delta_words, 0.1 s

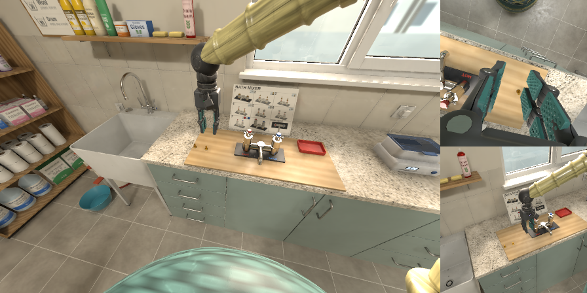R -42 326 485, 0 100 -1, -98 0 18, 36. Base. Camera 612, 0 66 75, 100 0 0

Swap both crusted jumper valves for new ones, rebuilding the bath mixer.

R right 40 down 17 away 30 cw 1 B500500500
